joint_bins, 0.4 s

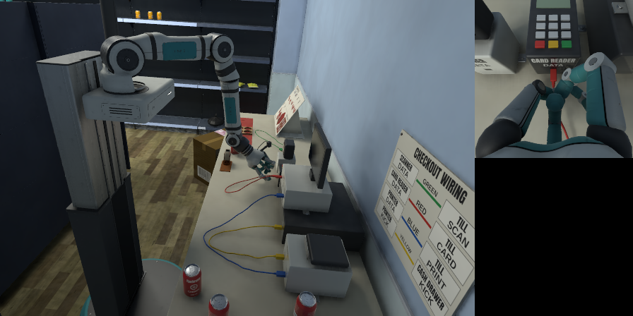R joints -39 80 91 44 -41 136, 601 286 54, 74 0 -67, -54 -59 -60, 36, tips 0 16 121, 19 -10 106, 23 31 147, 14 -17 88, -37 -12 146. Torso joints 981. Base. Camera 511 -938 760, -5 88 -46, 99 9 5

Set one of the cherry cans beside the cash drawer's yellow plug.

133 83 185 122 121 137 60 128 128 128 128 128 128 128 128 128 128 128 128 128 128 128 128 128 128 128
